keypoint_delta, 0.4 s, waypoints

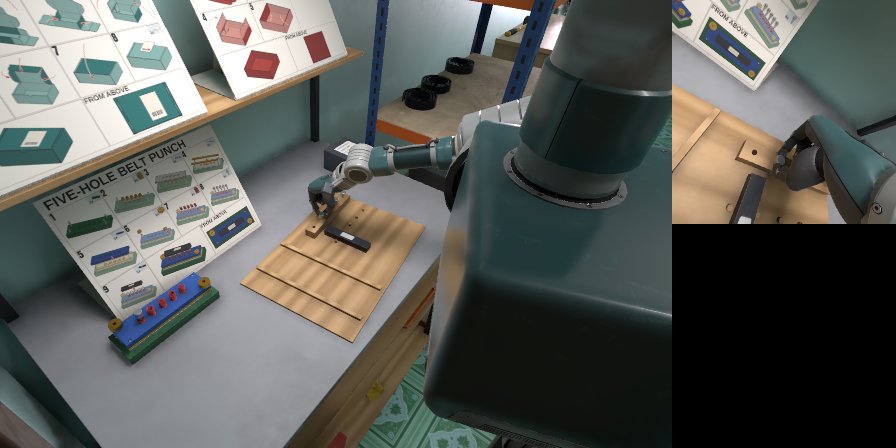R -19 686 833, 0 100 0, -79 0 62, 3, tips 15 32 124, 16 58 125, 6 44 69, -9 40 61, -21 40 55. Base. Camera 736, 2 66 75, 100 -3 0

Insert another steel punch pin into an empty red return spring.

R501493500495501504502500498t501514496i502487495m500500496r499500497l500500498 B500500500
